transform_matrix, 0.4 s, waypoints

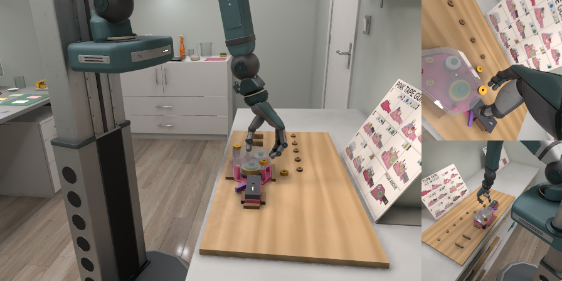R 504 15 119, -20 -29 -94, 86 41 -31, 53, tips 15 13 124, 24 81 126, 7 81 125. Base. Camera 771 -843 493, -41 84 -36, 90 43 -3
matrix: -0.474 0.857 -0.200 0.504 0.864 0.410 -0.291 0.015 -0.167 -0.311 -0.935 0.119; gripper: 0.053; thumb: 0.015 0.013 0.124; index: 0.024 0.081 0.126; middle: 0.007 0.081 0.125
base: 0.000 0.000 0.000

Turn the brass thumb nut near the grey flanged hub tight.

matrix: -0.980 0.192 -0.044 0.510 0.181 0.789 -0.587 0.006 -0.078 -0.584 -0.808 0.130; index: 0.024 0.081 0.125
